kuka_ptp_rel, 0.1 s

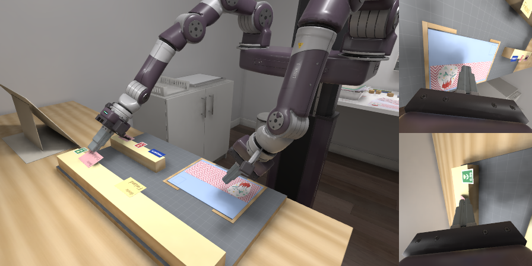R joints 18 69 45 29 -42 -14 -70, 677 -346 86, 75 -6 -66, -66 -15 -73, 0. L joints -4 61 30 71 -105 -33 -62, 491 43 72, 8 -54 -84, 5 -84 54, 0. Torso joints 846. Base. Camera 923 337 438, -66 -62 -42, -69 72 2

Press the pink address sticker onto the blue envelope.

R: PTP_REL {A1 0.45, A2 -0.66, A3 -2.83, A4 4.23, A5 -3.01, A6 -1.32, A7 3.80}
